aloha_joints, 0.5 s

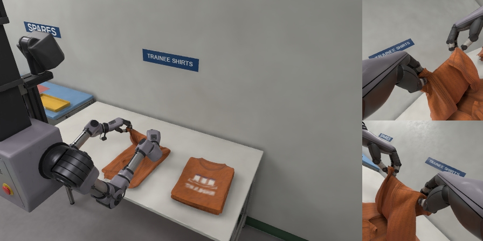R joints 22 -7 85 51 -41 -54, 690 -80 975, 61 41 -68, 56 38 73, 0, tips 15 45 122, 22 60 126, 5 60 125, -11 53 122, -30 54 109. L joints 24 -6 84 51 -41 -54, 697 84 976, 60 -41 -68, -57 38 -73, 0, tips 15 -46 121, 22 -60 125, 5 -58 125, -11 -53 122, -30 -55 109. Torso joints 496. Base. Camera -357 -806 1900, 76 38 -53, 46 -89 2
[0.416, -0.100, 1.461, 0.899, -0.712, -0.934, 0.00, 0.015, -0.046, 0.121, 0.022, -0.060, 0.125, 0.005, -0.058, 0.125, -0.011, -0.053, 0.122, -0.030, -0.055, 0.109, 0.391, -0.114, 1.492, 0.887, -0.713, -0.936, 0.00, 0.015, 0.045, 0.122, 0.022, 0.060, 0.126, 0.005, 0.060, 0.125, -0.011, 0.053, 0.122, -0.030, 0.054, 0.109, 0.496, 0.000, 0.000, 0.000]

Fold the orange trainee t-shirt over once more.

[0.421, -0.099, 1.456, 0.900, -0.711, -0.935, 0.00, 0.019, -0.066, 0.110, 0.021, -0.044, 0.119, 0.005, -0.051, 0.121, -0.011, -0.053, 0.122, -0.030, -0.055, 0.109, 0.396, -0.112, 1.487, 0.890, -0.711, -0.938, 0.00, 0.019, 0.067, 0.110, 0.021, 0.043, 0.119, 0.005, 0.050, 0.121, -0.011, 0.053, 0.122, -0.030, 0.054, 0.109, 0.496, -0.095, 0.000, 0.000]
